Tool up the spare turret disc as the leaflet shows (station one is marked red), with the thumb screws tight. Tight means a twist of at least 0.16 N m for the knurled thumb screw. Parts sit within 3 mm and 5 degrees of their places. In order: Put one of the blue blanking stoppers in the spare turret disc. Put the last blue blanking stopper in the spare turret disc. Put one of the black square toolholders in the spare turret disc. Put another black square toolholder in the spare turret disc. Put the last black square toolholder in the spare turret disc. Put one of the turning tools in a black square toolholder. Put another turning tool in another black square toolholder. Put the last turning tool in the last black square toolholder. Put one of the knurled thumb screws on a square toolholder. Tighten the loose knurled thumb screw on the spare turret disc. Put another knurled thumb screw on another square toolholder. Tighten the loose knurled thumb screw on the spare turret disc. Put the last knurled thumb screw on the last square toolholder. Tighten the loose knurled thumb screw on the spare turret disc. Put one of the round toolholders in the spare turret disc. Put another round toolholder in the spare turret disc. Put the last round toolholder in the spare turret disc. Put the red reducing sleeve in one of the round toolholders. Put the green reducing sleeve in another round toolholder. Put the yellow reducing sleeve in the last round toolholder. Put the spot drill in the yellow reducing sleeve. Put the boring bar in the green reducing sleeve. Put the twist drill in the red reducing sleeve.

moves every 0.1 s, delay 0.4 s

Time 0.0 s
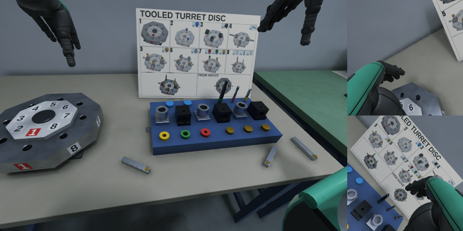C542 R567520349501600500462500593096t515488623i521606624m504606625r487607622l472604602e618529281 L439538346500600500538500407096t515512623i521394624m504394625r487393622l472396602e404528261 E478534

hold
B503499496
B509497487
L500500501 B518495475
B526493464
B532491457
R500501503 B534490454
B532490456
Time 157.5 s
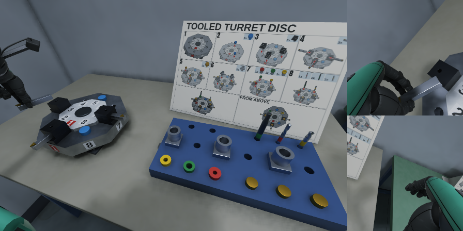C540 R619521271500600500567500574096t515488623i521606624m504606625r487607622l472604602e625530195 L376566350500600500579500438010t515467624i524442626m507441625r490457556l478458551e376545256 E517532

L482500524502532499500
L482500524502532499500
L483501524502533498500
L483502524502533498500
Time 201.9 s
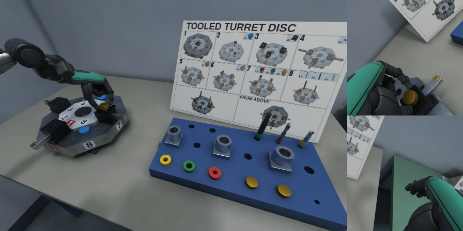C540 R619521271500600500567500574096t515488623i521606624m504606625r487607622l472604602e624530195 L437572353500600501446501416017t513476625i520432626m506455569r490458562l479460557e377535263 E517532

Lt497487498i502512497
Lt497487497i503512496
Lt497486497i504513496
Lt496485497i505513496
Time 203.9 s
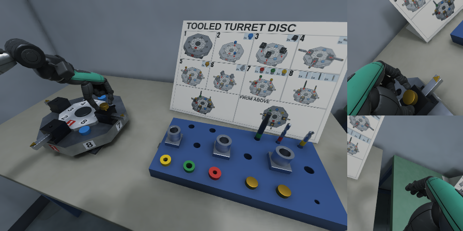C540 R619521271500600500567500574096t515488623i521606624m504606625r487607622l472604602e624530195 L437572353500600501446501416018t516476625i517432625m506455569r490458562l479460557e377535263 E517532

Lt497487498i503512497
Lt496487497i504512496
Lt496486497i505513496
Lt496485497i505513496
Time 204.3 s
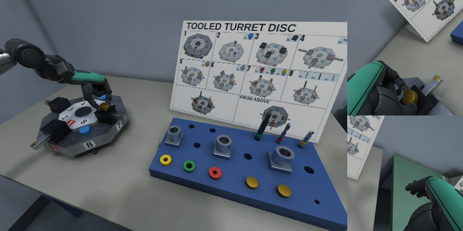C540 R619521271500600500567500574096t515488623i521606624m504606625r487607622l472604602e625530195 L437572353500600501446501416013t517473625i515436625m506455569r490458562l479460557e377535263 E517532

Lt497484497i504514496
Lt498483497i502514496
Lt500483498i500515496
hold
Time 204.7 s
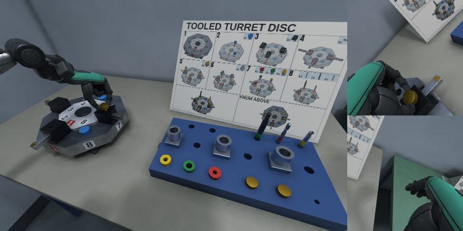C540 R619521271500600500567500574096t515488623i521606624m504606625r487607622l472604602e625530195 L437572353500600501446501416011t511472625i522437625m506455569r490458562l479460557e377535263 E517532

Lt497497500i503502500
Lt495501500i503499500
Li503498500
Lt501505500i498495500
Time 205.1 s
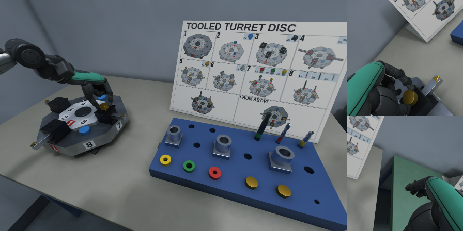C540 R619521271500600500567500574096t515488623i521606624m504606625r487607622l472604602e624530195 L437572353500600501446501416005t503468625i529441625m506455569r490458562l479460557e377535263 E517532

Lt509508500i491492500
Lt516508500i485492500
Lt516506500i486495500
Lt510499499i492502499
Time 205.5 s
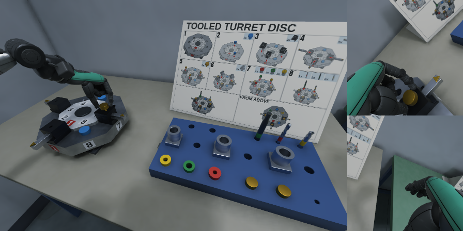C540 R619521271500600500567500574096t515488623i521606624m504606625r487607622l472604602e625530195 L437572353500600501446501416007t499469625i532439625m506455569r490458562l479460557e377535263 E517532

Lt504491498i498509498
Lt501486497i501514497
Lt498487498i502513498
Lt497487497i502512497
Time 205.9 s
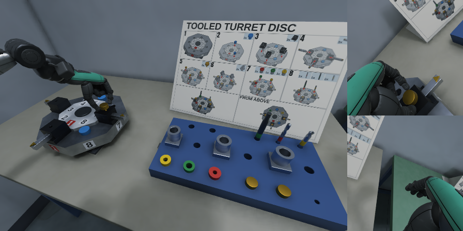C540 R619521271500600500567500574096t515488623i521606624m504606625r487607622l472604602e624530195 L437572353500600501446501416018t517476625i516432625m506455569r490458562l479460557e377535263 E517532

Lt497487497i503512497
Lt496486497i504512496
Lt496485497i505513496
Lt496484497
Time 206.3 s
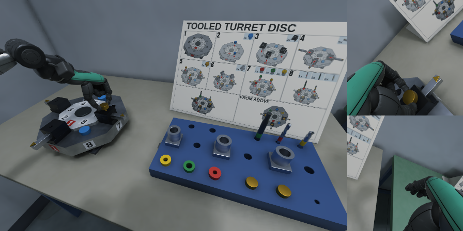C540 R619521271500600500567500574096t515488623i521606624m504606625r487607622l472604602e624530195 L437572353500600501446501416013t517473625i516436625m506455569r490458562l479460557e377535263 E517532

Lt497483497i503514496
Lt498483498i501515497
Lt500483498
Lt496496500i503503500
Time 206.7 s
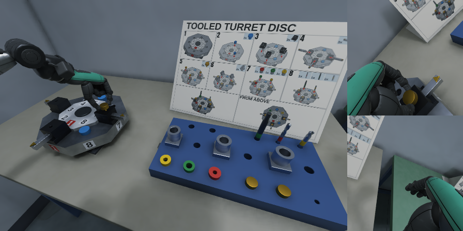C540 R619521271500600500567500574096t515488623i521606624m504606625r487607622l472604602e625530195 L437572353500600501446501416011t510472625i523437625m506455569r490458562l479460557e377535263 E517532

Lt496499499i504500499
Lt496501499i504498499
Lt499503500i501496500
Lt506507500i494493500
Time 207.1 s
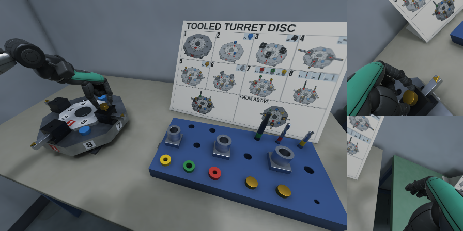C540 R619521272500600500567500574096t515488623i521606624m504606625r487607622l472604602e624530195 L437571353500600501446501416005t503468625i529441626m506455569r490458562l479460557e377535263 E517532

Lt513508500i487492500
Lt516507500i484494500
Lt512502500i489499500
L500500500t506494499i495507499
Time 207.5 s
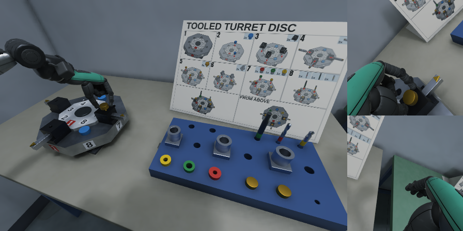C540 R619521271500600500567500574096t515488623i521606624m504606625r487607622l472604602e625530195 L437572353500600501446501416010t501471625i531437626m506455569r490458562l479460557e377535263 E517532

Lt502487498i500513498
Lt501485497i502514497
Lt497487498
Lt497487497i503512496
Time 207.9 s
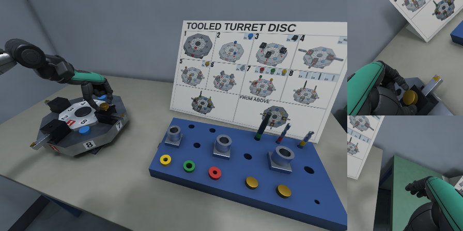C540 R619521271500600500567500574096t515488623i521606624m504606625r487607622l472604602e625530195 L437572353500600501446501416016t517475625i516434625m506455569r490458562l479460557e377535263 E517532

Lt496487497i504513496
Lt496486497i504513496
Lt496485497i504514496
Lt497484497i504514496
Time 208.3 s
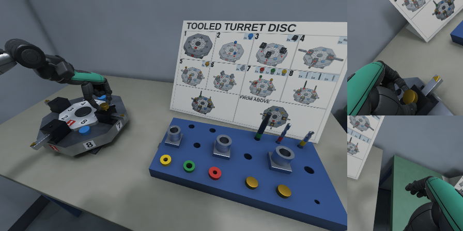C540 R619521271500600500567500574096t515488623i521606624m504606625r487607622l472604602e625530195 L437572353500600501446501416013t516473625i516436625m506455569r490458562l479460557e377535263 E517532

Lt498483497i503515496
Lt500483498i501515496
hold
Lt497498500i503501500
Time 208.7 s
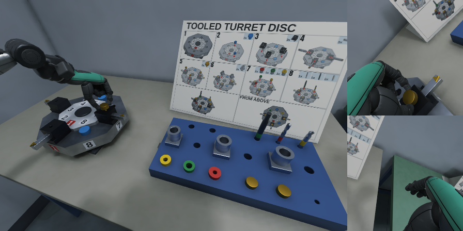C540 R619521271500600500567500574096t515488623i521606624m504606625r487607622l472604602e625530195 L437572353500600501446501416010t508471625i524438625m506455569r490458562l479460557e377535263 E517532

Lt495501500i503498500
Lt497503500i502497500
Lt503506500i497494500
Lt511508500i490492500
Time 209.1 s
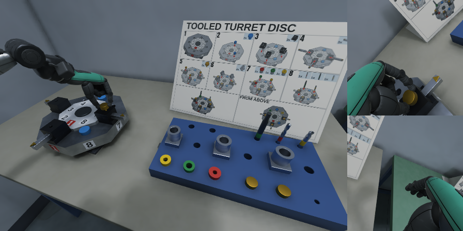C540 R619521271500600500567500574096t515488623i521606624m504606625r487607622l472604602e625530195 L437572353500600501446501416003t502467625i531442625m506455569r490458562l479460557e377535263 E517532

Lt516508500i485493500
Lt514504500i486497500
Lt508497499i492503499
Lt503490498i498510498
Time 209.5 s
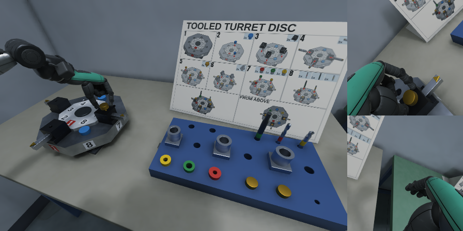C540 R619521271500600500567500574096t515488623i521606624m504606625r487607622l472604602e625530195 L437572353500600501446501416012t504472625i528436625m506455569r490458562l479460557e377535263 E517532

Lt501486497i501514497
Lt498487497i502513497
Li503512497
Lt497487498i504512497
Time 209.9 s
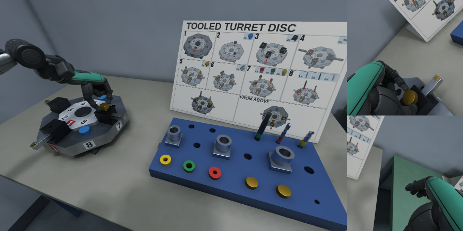C540 R619521271500600500567500574096t515488623i521606624m504606625r487607622l472604602e625530195 L437572353500600501446501416014t517474625i515435625m506455569r490458562l479460557e377535263 E517532

Lt496486497i504512496
Lt496485497i505513496
Lt496484497i504514496
Lt497483498i503514497
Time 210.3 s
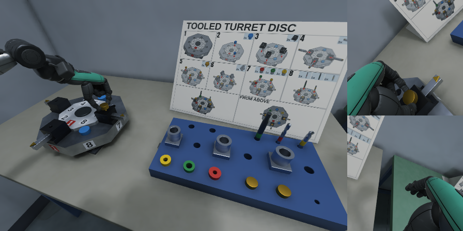C540 R619521271500600500567500574096t515488623i521606624m504606625r487607622l472604602e624530195 L437572353500600501446501416013t515474625i517437625m506455569r490458562l479460557e377535263 E517532

Lt499483498i501514497
Li499514496
Lt496497499i503503499
Lt495500500i504500500
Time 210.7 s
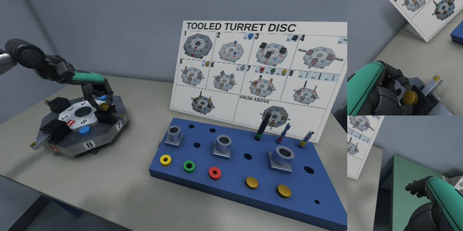C540 R619521271500600500567500574096t515488623i521606624m504606625r487607622l472604602e625530195 L437572353500600501446501416009t507471625i525439625m506455569r490458562l479460557e377535263 E517532

Lt496501500i504498500
Lt501504500i500496500
Lt508507500i492493500
Lt515508500i486492500
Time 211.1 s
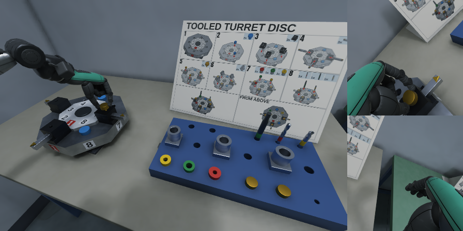C540 R619521271500600500567500574096t515488623i521606624m504606625r487607622l472604602e624530195 L437572353500600501446501416005t501468625i531441625m506455569r490458562l479460557e377535263 E517532

Lt516506500i485494500
L500500500t511500499i491500499
Lt505493498i497508498
Lt501487497i500514497
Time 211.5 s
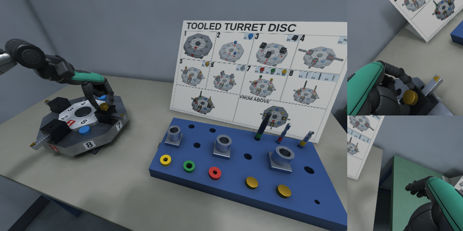C540 R619521271500600500567500574096t515488623i521606624m504606625r487607622l472604602e625530195 L437572353500600501446501416014t507474625i525434626m506455569r490458562l479460557e377535263 E517532

Lt497486498i501513498
Lt497487498
Li503512497
Lt496486497i504512496
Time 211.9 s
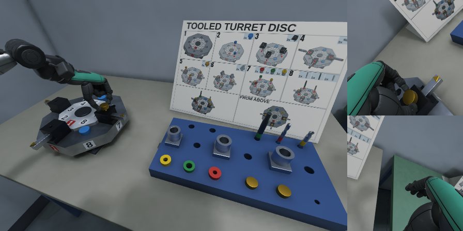C540 R619521271500600500567500574096t515488623i521606624m504606625r487607622l472604602e625530195 L437572353500600501446501416013t518474624i516436625m506455569r490458562l479460557e377535263 E517532

Li505513496
Lt496484497i505513496
Lt496483497i504514496
Li502515496
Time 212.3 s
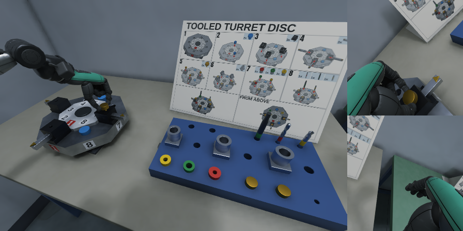C540 R619521271500600500567500574096t515488623i521606624m504606625r487607622l472604602e624530195 L437572353500600501446501416013t515473625i517436626m506455569r490458562l479460557e377535263 E517532

Lt500483498
Lt496496500i503504500
Lt496498500i504501500
Lt494501500i504499500
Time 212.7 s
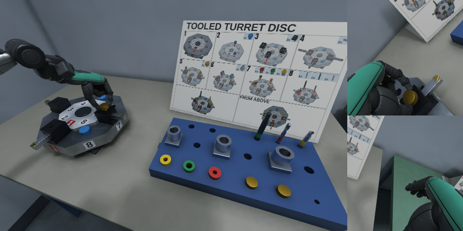C540 R619521271500600500567500574096t515488623i521606624m504606625r487607622l472604602e624530195 L437572353500600501446501416008t506470625i527439625m506455569r490458562l479460557e377535263 E517532

Lt498502499i502497499
Lt505506500i496494500
Lt513508500i489492500
Lt516508500i484493500
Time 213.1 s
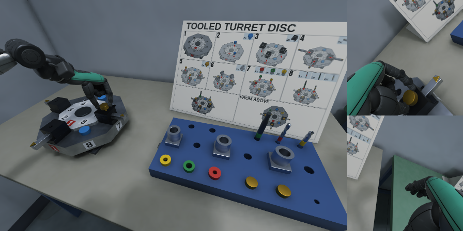C540 R619521271500600500567500574096t515488623i521606624m504606625r487607622l472604602e625530195 L437572353500600501446501416005t500468625i532441626m506455569r490458562l479460557e377535263 E517532

Lt513503499i487498499
Lt507495499i494505499
Lt502488498i499512498
Lt500485498i501514498
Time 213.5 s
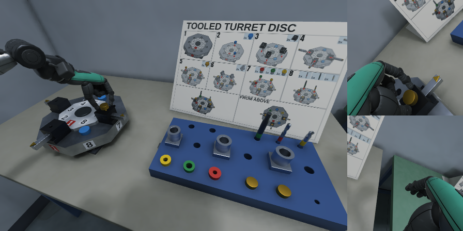C540 R619521271500600500567500574096t515488623i521606624m504606625r487607622l472604602e624530195 L437572353500600501446501416017t511476625i522432626m506455569r490458562l479460557e377535263 E517532

Lt498487497i502512497
L500500500t497487497i503512497
Lt496487497i504512496
Lt496486497i504513496
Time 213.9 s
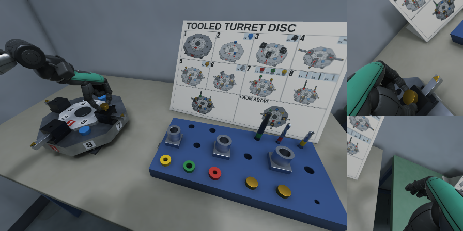C540 R619521271500600500567500574096t515488623i521606624m504606625r487607622l472604602e625530195 L437572353500600501446501416013t517473625i515436625m506455569r490458562l479460557e377535263 E517532

Lt496485497i505513496
Lt496484497i504514496
Lt498483497i503514496
Lt500483498i501515496
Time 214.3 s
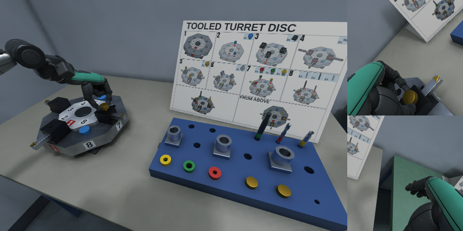C540 R619521271500600500567500574096t515488623i521606624m504606625r487607622l472604602e624530195 L437572353500600501446501416012t513473625i519437625m506455569r490458562l479460557e377535263 E517532

hold
Lt496497500i503502500
Lt495501500i503499500
Lt496503500i503498500
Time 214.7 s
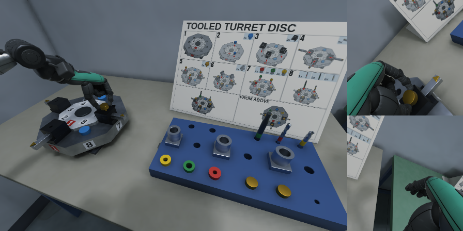C540 R619521271500600500567500574096t515488623i521606624m504606625r487607622l472604602e624530195 L437572353500600501446501416007t505469625i528440625m506455569r490458562l479460557e377535263 E517532

Lt502505500i498495500
Lt510508500i491492500
Lt516508500i485492500
Lt515506500i486495500
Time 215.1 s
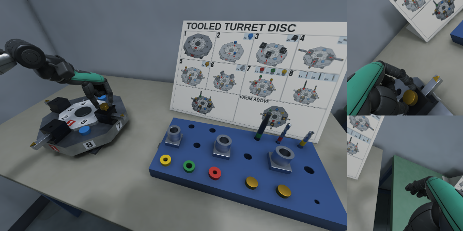C540 R619521271500600500567500574096t515488623i521606624m504606625r487607622l472604602e624530195 L437572353500600501446501416006t499469625i533441625m506455569r490458562l479460557e377535263 E517532

Lt509498499i491502499
Lt503491498i497510498
Lt501486497i501514497
Lt498487498i502513498
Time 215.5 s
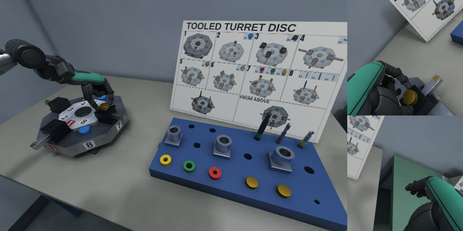C540 R619521271500600500567500574096t515488623i521606624m504606625r487607622l472604602e624530195 L437572353500600501446501416018t514477625i519432625m506455569r490458562l479460557e377535263 E517532

hold
Lt496487498i503512497
Lt496486497i504513496
Lt495485497i505513496
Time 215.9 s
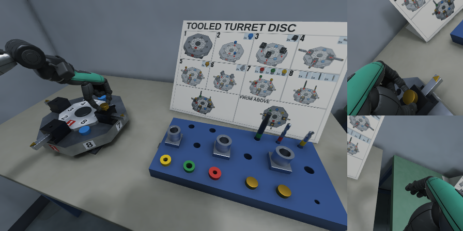C540 R619521271500600500567500574096t515488623i521606624m504606625r487607622l472604602e625530195 L437572353500600501446501416013t517473625i516436625m506455569r490458562l479460557e377535263 E517532

Lt496484497i505514496
Lt497483497i504514496
Lt499483497i502515496
Lt501484498i499515496
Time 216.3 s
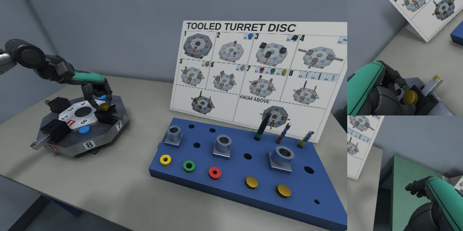C540 R619521271500600500567500574096t515488623i521606624m504606625r487607622l472604602e624530195 L437572353500600501446501416012t512473625i520437626m506455569r490458562l479460557e377535263 E517532

Lt497496500i503503500
Lt496499500i504500500
Lt495501500i503498500
L500501500t499503500i500496500
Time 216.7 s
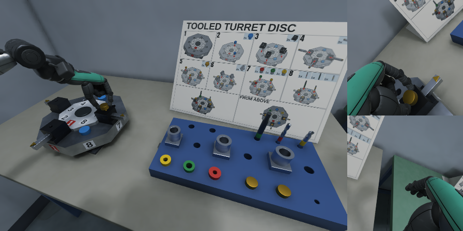C540 R619521271500600500567500574096t515488623i521606624m504606625r487607622l472604602e624530195 L437572353500600501446501416005t504468625i529441626m506455569r490458562l479460557e377535263 E517532

Lt506507500i494493500
Lt514508500i487492500
Lt517507500i485494500
Lt512502499i489499499
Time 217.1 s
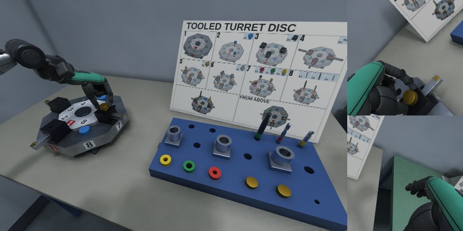C540 R619521271500600500567500574096t515488623i521606624m504606625r487607622l472604602e625530195 L437572353500600501446501416007t499469625i532439626m506455569r490458562l479460557e377535263 E517532

Lt506494498i495507498
Lt502488498i500513498
Lt500486497i501514497
Lt497487498i502513497
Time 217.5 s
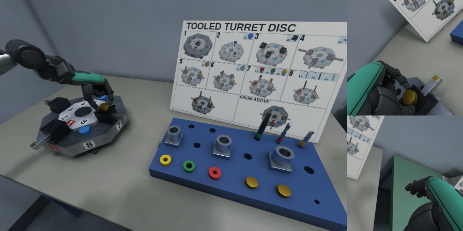C540 R619521271500600500567500574096t515488623i521606624m504606625r487607622l472604602e624530195 L437572353500600501446501416018t516476625i517432626m506455569r490458562l479460557e377535263 E517532

Li503512496
Lt496487497i504513496
Lt496486497i505513496
Lt496485497i505514496
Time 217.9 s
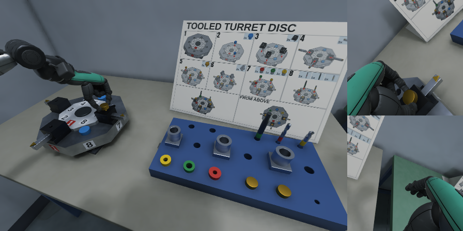C540 R619521271500600500567500574096t515488623i521606624m504606625r487607622l472604602e625530195 L437572353500600501446501416013t517473625i515436625m506455569r490458562l479460557e377535263 E517532

Lt496484497i504514496
Lt498483498i503515497
Lt500483498
Li498514496
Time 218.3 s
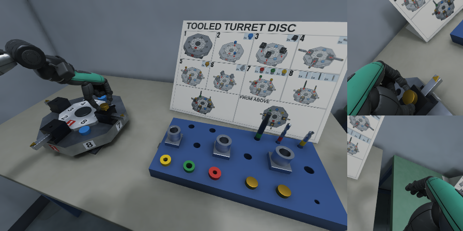C540 R619521271500600500567500574096t515488623i521606624m504606625r487607622l472604602e624530195 L437572352500600501446501416011t511472625i522437625m506455569r490458562l479460557e377535263 E517532

Lt496498500i503501500
Lt495501500i504498500
Lt497502500
Lt503506499i497494499
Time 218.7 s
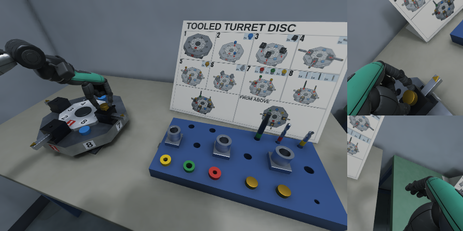C540 R619521271500600500567500574096t515488623i521606624m504606625r487607622l472604602e624530195 L437572353500600501446501416005t503468625i529441626m506455569r490458562l479460557e377535263 E517532

Lt511508500i490492500
Lt516508500i485493500
Lt514504500i487497500
Lt508497499i492504499
